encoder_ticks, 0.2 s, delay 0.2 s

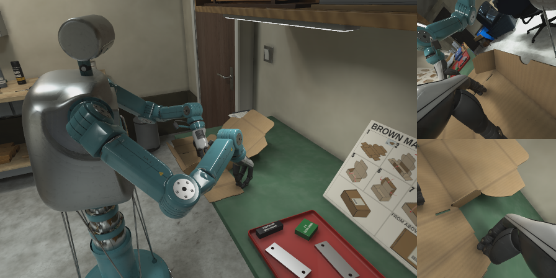R joints 50 40 -48 100 47 -80 26, 514 -220 866, -22 -7 -97, 93 28 -23, 0, tips 10 47 119, 22 43 123, 3 52 126. L joints 51 18 -56 97 63 -73 -34, 440 -15 870, 8 0 -100, 1 100 0, 96, tips 15 12 123, 21 -104 125, 4 -107 125. Torso joints 306. Base. Camera 143 -991 1496, 28 84 -46, 94 -34 -5
2621,2508,1501,3183,2581,1136,2347,0,10,47,119,22,43,123,3,52,126,2628,2255,1414,3154,2761,1220,1667,96,15,12,123,21,-104,125,4,-107,125,306,0,0,2048

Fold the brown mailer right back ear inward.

2636,2518,1514,3210,2604,1099,2356,0,10,41,121,24,49,125,3,51,125,2627,2255,1414,3154,2760,1221,1667,96,15,12,123,21,-106,125,4,-107,125,306,0,0,2048
